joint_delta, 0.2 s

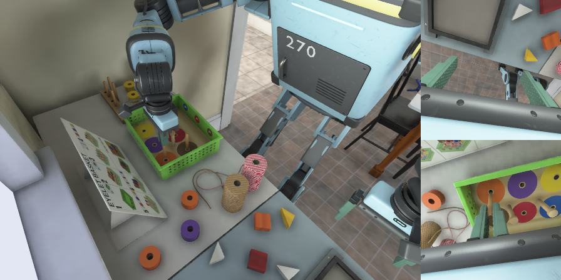R joints 94 40 -82 102 71 -86 67, 492 -188 806, 1 0 -100, -11 -99 -1, 9. L joints 54 68 -34 132 73 -100 52, 358 332 867, 0 0 -100, 0 -100 0, 110. Torso joints 411. Base. Camera 726 223 1327, -48 -46 -75, -73 68 6

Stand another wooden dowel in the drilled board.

R491495483484489524496491 L499500499499499501499500 B500500500
